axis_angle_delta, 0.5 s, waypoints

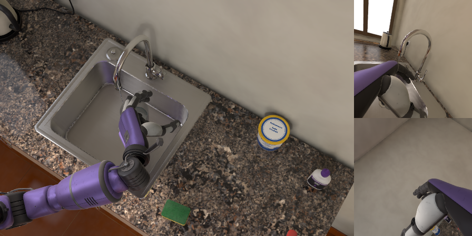R 669 -43 1530, -6 100 3, 97 5 24, 168, tips 26 -19 216, 37 182 218, 7 183 219, -22 184 213, -49 181 180. L 707 733 1019, 68 45 -58, 54 -84 -1, 130, tips 26 -4 218, 41 -160 219, 11 -160 220, -17 -70 116, -37 -68 104. Camera 659 24 2668, 6 37 -93, 98 -21 -2

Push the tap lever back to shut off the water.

right position: 0.0 0.0 0.0; rotation: 0.31 -0.36 0.88 0.2; thumb: 0.0 0.0 0.0; middle: 0.0 0.0 0.0; ring: 0.0 0.0 0.0
left position: 5.4 7.3 2.8; rotation: -0.22 -0.93 -0.28 1.1; gripper: 13.0; thumb: 0.0 0.0 0.0; index: 0.0 0.0 0.0; middle: 0.0 0.0 0.0; ring: 0.0 0.0 0.0; little: 0.0 0.0 0.0
